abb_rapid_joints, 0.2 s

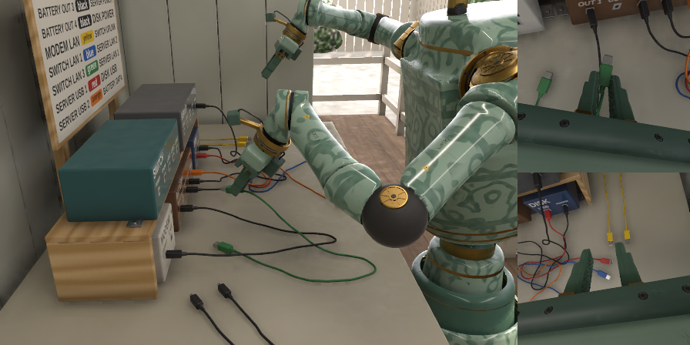R joints 143 89 -116 128 103 -87 66, 480 -394 1046, 60 1 -80, 0 -100 -1, 31. L joints 66 37 -57 116 77 -100 71, 551 116 913, 51 -25 -83, -43 -91 1, 15. Torso joints 257. Base. Camera 508 1023 1324, 0 -92 -39, -100 1 -2
T_ROB_R: MoveAbsJ [143.4,89.1,-116.1,128.0,102.8,-87.2,66.2], vmax, fine, tool0;
T_ROB_R: g_MoveTo 30.8;
T_ROB_L: MoveAbsJ [66.1,36.9,-57.0,116.2,77.4,-100.5,70.6], vmax, fine, tool0;
T_ROB_L: g_MoveTo 14.8;
Set_torso [257.4];
Set_base [0.0,0.0,0.0];

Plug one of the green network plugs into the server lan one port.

T_ROB_R: MoveAbsJ [143.4,89.1,-116.1,128.0,102.8,-87.2,66.1], vmax, fine, tool0;
T_ROB_L: MoveAbsJ [72.5,27.4,-60.8,111.9,78.8,-110.3,85.7], vmax, fine, tool0;
T_ROB_L: g_MoveTo 0.0;
Set_base [0.1,0.0,0.0];
